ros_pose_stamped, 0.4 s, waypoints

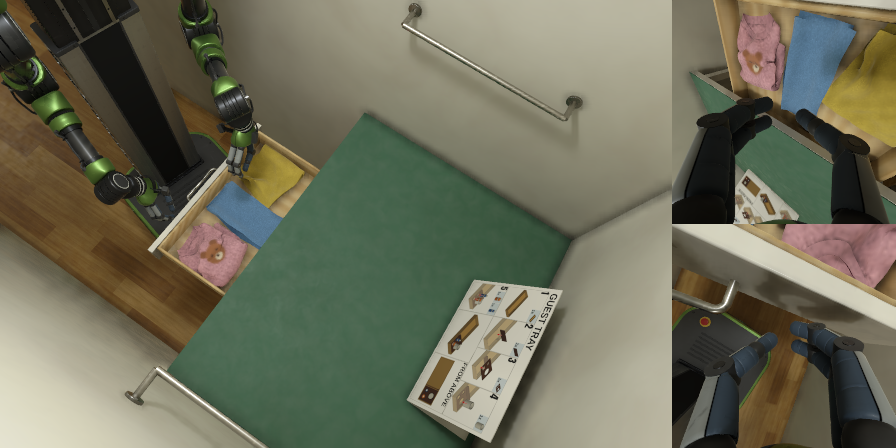R 265 -147 728, 46 13 -88, 61 -76 21, 14, tips 0 -16 145, 12 15 147, -12 15 147. L 374 86 901, 35 -47 -81, -22 80 -56, 25, tips 0 22 146, 12 -20 146, -12 -20 146. Base. Camera 943 -206 2170, -19 29 -94, 68 73 9
right_pose: {position: {x: 0.2655, y: -0.1470, z: 0.7283}, orientation: {x: 0.906, y: 0.342, z: 0.247, w: 0.022}}
right_gripper: {position: 0.0137}
right_thumb: {thumb_x: 0.0000, thumb_y: -0.0159, thumb_z: 0.1454}
right_index: {index_x: 0.0115, index_y: 0.0149, index_z: 0.1466}
right_middle: {middle_x: -0.0115, middle_y: 0.0149, middle_z: 0.1465}
left_pose: {position: {x: 0.3741, y: 0.0857, z: 0.9011}, orientation: {x: -0.157, y: 0.938, z: -0.275, w: 0.138}}
left_gripper: {position: 0.0251}
left_thumb: {thumb_x: 0.0000, thumb_y: 0.0218, thumb_z: 0.1457}
left_index: {index_x: 0.0115, index_y: -0.0203, index_z: 0.1464}
left_middle: {middle_x: -0.0115, middle_y: -0.0204, middle_z: 0.1463}
base: {forward: 0.0000, left: 0.0000, turn_left: 0.000}

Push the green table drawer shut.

right_pose: {position: {x: 0.2715, y: -0.1449, z: 0.7279}, orientation: {x: 0.907, y: 0.338, z: 0.251, w: 0.023}}
right_gripper: {position: 0.0136}
right_thumb: {thumb_x: 0.0000, thumb_y: -0.0158, thumb_z: 0.1454}
right_index: {index_x: 0.0115, index_y: 0.0152, index_z: 0.1466}
right_middle: {middle_x: -0.0115, middle_y: 0.0155, middle_z: 0.1466}
left_pose: {position: {x: 0.3741, y: 0.0856, z: 0.9012}, orientation: {x: -0.156, y: 0.938, z: -0.275, w: 0.139}}
left_gripper: {position: 0.0254}
left_thumb: {thumb_x: 0.0000, thumb_y: 0.0226, thumb_z: 0.1452}
left_index: {index_x: 0.0115, index_y: -0.0207, index_z: 0.1464}
left_middle: {middle_x: -0.0115, middle_y: -0.0207, middle_z: 0.1464}
base: {forward: -0.0002, left: 0.0000, turn_left: 0.000}
